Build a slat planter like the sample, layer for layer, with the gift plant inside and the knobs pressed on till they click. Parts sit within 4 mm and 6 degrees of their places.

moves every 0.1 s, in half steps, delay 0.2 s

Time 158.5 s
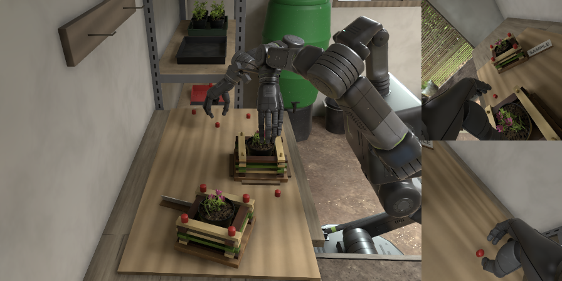C532 R506656549500600500402500478035t515522624i524572625m506572626r490540567l479539560e587611610 L540631473501600498510502600096t515512623i521394624m504394625r488394622l472397603e572568429

L518512396500510500500
L517526398500510500500
L515542405500510500500
L515554410500510500500
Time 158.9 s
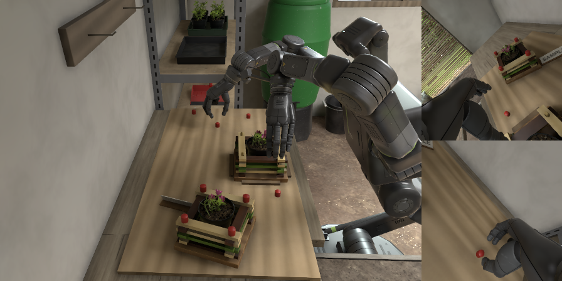C532 R506656549500600500402500478035t515522624i524572625m506572626r490540567l479539560e587611610 L544630450500600499518501598096t515512623i521394624m504394625r488394622l472397603e580568406

L514562412500510500500
L515562416500508500500e526548423
L513552430500506500500
L511540447500506500500e515546448
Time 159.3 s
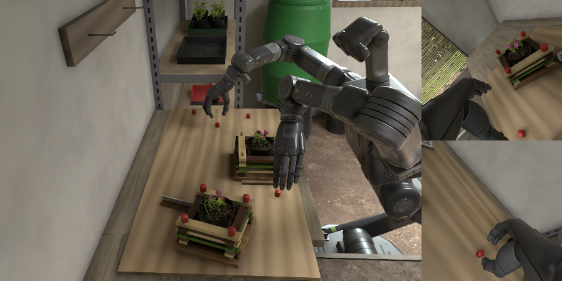C532 R506656549500600500402500478035t515522624i524572625m506572626r490540567l479539560e587611610 L546640433500600500525500597096t515512623i521394624m504394625r488394622l472397603e585577385

L506522470e504534469
L503506490
hold
hold
